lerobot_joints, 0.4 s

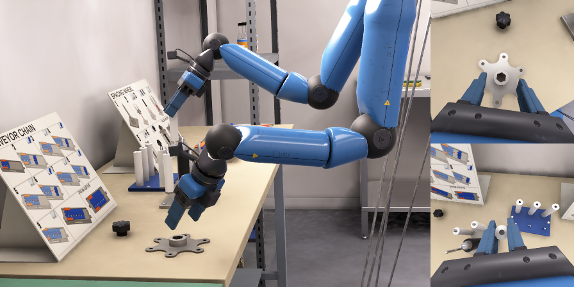R joints 2 21 101 14 -85 161, 667 -181 237, 60 22 -77, 34 -94 0, 22. L joints 22 0 99 29 -78 126, 524 283 70, 50 -30 -81, -51 -86 0, 61. Torso joints 796. Base. Camera 145 1691 517, 20 -96 -19, -98 -20 -5
{"right_j1.pos": 1.7, "right_j2.pos": 21.0, "right_j3.pos": 100.7, "right_j4.pos": 13.6, "right_j5.pos": -84.6, "right_j6.pos": 161.5, "right_grip.pos": 23, "left_j1.pos": 22.2, "left_j2.pos": 0.3, "left_j3.pos": 98.9, "left_j4.pos": 28.7, "left_j5.pos": -77.6, "left_j6.pos": 126.2, "left_grip.pos": 64, "t1.pos": 795.6, "forward.pos": 0.0, "left.pos": 0.0, "turn_left.pos": 0.0}

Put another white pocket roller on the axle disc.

{"right_j1.pos": -3.0, "right_j2.pos": 19.9, "right_j3.pos": 104.8, "right_j4.pos": 14.0, "right_j5.pos": -87.8, "right_j6.pos": 161.6, "right_grip.pos": 10, "left_j1.pos": 22.1, "left_j2.pos": 0.3, "left_j3.pos": 98.9, "left_j4.pos": 28.6, "left_j5.pos": -77.5, "left_j6.pos": 126.2, "left_grip.pos": 64, "t1.pos": 795.6, "forward.pos": 0.1, "left.pos": 0.0, "turn_left.pos": 0.0}
